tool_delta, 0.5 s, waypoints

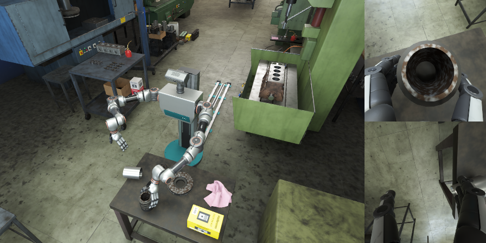R -540 1268 1213, 0 100 0, 89 0 -46, 126, tips 0 -75 145, 23 74 147, 0 74 147, -23 74 147. L -261 1376 785, -39 82 -42, -72 0 69, 106, tips 0 65 145, 23 -57 146, 0 -59 147, -23 -60 147. Base. Camera 1453, -1 64 76, 100 1 0

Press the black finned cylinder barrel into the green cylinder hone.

R500500500 L500500500500500500487t500498500i500511500m500509500r500509500 B500500500
